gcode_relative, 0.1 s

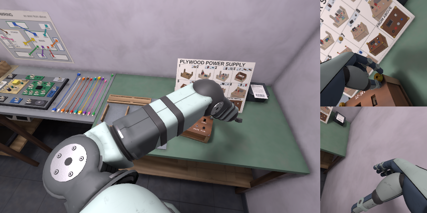R 332 -455 549, 0 0 -100, 100 0 0, 81, tips 13 -10 103, 18 89 104, 3 90 105, -11 90 102. L 637 158 94, 0 0 -100, -84 -55 0, 1, tips 3 -29 105, 23 -46 105, 5 -38 59, -9 -35 51. Base. Head 43 52. Camera 109 49 765, 45 42 -79, 69 -73 0

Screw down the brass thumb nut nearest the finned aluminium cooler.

T2 G91 G1 X0.0 Y0.0 Z0.0 A0.0 B0.0 C0.0 S6.2
T2 M100 (thumb) 3.7 2.8 -0.8
T2 M100 (index) -2.3 -2.2 0.1
